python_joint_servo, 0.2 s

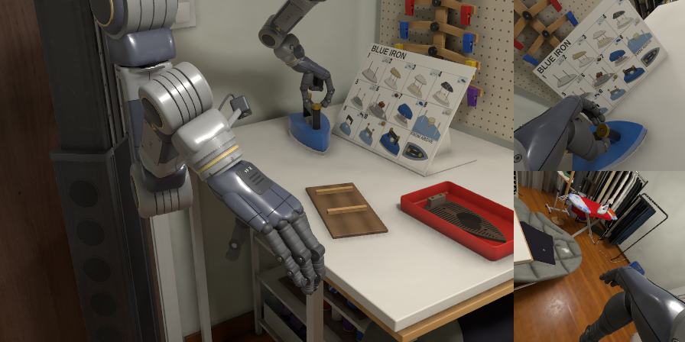R joints 40 4 21 127 22 -100 -31, 302 -420 1040, 0 0 -100, 94 -34 0, 96, tips 15 -12 123, 21 106 124, 4 106 125, -13 107 122, -28 104 102. L joints 24 86 127 101 -38 -69 -122, 296 531 950, 0 -1 -100, -89 -46 0, 29, tips 15 -25 124, 24 -69 125, 6 -69 125, -10 -40 64, -21 -38 57. Torso joints 718. Base. Camera 394 -1030 1441, -16 90 -41, 99 16 -4
right.servo_j([0.692, 0.068, 0.366, 2.211, 0.391, -1.744, -0.541])
right.gripper.move(0.096)
right.move_thumb(0.015, -0.012, 0.123)
right.move_index(0.021, 0.106, 0.124)
right.move_middle(0.004, 0.106, 0.125)
right.move_ring(-0.013, 0.107, 0.122)
right.move_little(-0.028, 0.104, 0.102)
left.servo_j([0.420, 1.501, 2.225, 1.757, -0.670, -1.210, -2.123])
left.gripper.move(0.029)
left.move_thumb(0.015, -0.025, 0.124)
left.move_index(0.024, -0.069, 0.125)
left.move_middle(0.006, -0.069, 0.125)
left.move_ring(-0.010, -0.040, 0.064)
left.move_little(-0.021, -0.038, 0.057)
torso.move(0.718)
base.move(0.000, 0.000, 0.000)

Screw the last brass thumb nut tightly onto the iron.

right.servo_j([0.695, 0.089, 0.366, 2.220, 0.388, -1.773, -0.536])
left.servo_j([0.292, 1.588, 2.320, 1.864, -0.472, -0.883, -1.898])
left.move_thumb(0.015, -0.024, 0.124)
left.move_ring(-0.010, -0.040, 0.066)
left.move_little(-0.021, -0.038, 0.059)
torso.move(0.712)
